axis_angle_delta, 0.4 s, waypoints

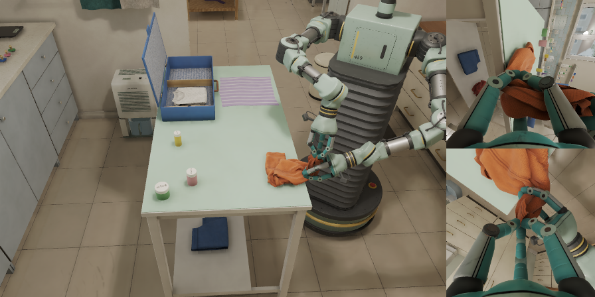R 641 1 970, 34 6 -94, -61 77 -17, 1, tips 0 -8 147, 7 5 148, -7 5 147. L 654 -20 871, 57 -74 -34, 58 7 81, 0, tips 0 5 147, 6 -3 148, -4 -4 149. Base. Camera 1645 231 1855, -63 -40 -66, -53 84 -1

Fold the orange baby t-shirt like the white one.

right position: 0.1 -0.1 0.0; gripper: 4.6; thumb: 0.0 3.2 -2.4; index: -3.8 -2.3 -3.8; middle: 3.6 -2.2 -3.7
left position: 0.0 -0.1 0.0; gripper: 5.6; thumb: 0.0 -3.3 -2.5; index: -3.9 2.3 -4.1; middle: 3.9 2.4 -4.3
base: 0.0 0.0 0.0
